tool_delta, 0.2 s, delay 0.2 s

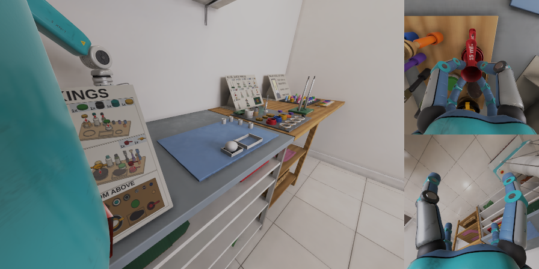R 506 -53 -173, 0 100 0, -64 0 77, 126, tips 0 -73 123, 72 0 123, 0 72 123, -72 0 123. L -349 173 512, 1 100 0, 99 -1 10, 32, tips 0 22 123, 23 0 123, 0 -23 122, -22 0 123. Base. Head 50 25. Camera 292, 0 42 91, 100 0 0

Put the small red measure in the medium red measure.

R500500500t500500500m500500500r500500500 L497501533500501502485t500491497i488500495m500512495r512500495 B500500500
